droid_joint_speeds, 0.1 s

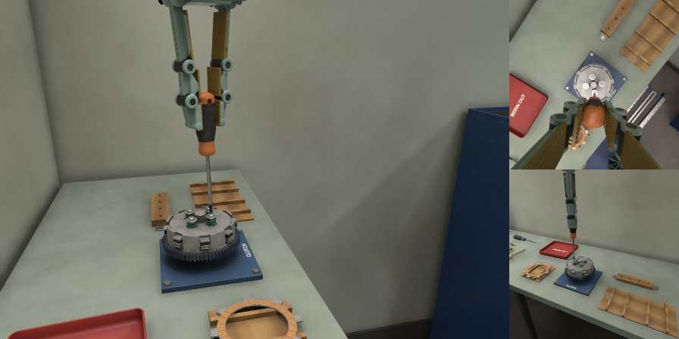R joints 1 30 102 0 47 21, 777 -12 277, 0 0 -100, -37 -93 0, 31. Torso joints 153. Base. Camera 429 524 395, 42 -85 -32, -90 -44 0

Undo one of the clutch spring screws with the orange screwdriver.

[0.01, -0.01, 0.00, 0.00, -0.01, 1.56, 0.88, 0.000, 0.000, 0.000, 0.00]
